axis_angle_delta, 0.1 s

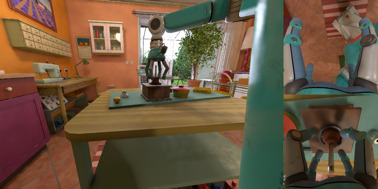R 433 -450 897, -1 -1 -100, 98 20 -1, 60, tips 0 -41 123, 34 0 124, 0 33 123, -34 0 124. L 411 84 1206, 0 0 -100, 0 -100 0, 126, tips 0 73 123, 73 0 123, 0 -73 123, -73 0 123. Base. Head -45 14. Camera 145 -66 925, 69 -69 -24, -71 -71 0

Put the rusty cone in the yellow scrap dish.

right position: 0.0 0.0 -0.4; gripper: 4.4; thumb: 0.0 1.2 0.0; index: -0.6 0.0 0.0; middle: 0.0 -0.5 0.0; ring: 0.7 0.0 0.0
left position: 0.0 0.0 0.0
base: 0.0 0.0 0.0
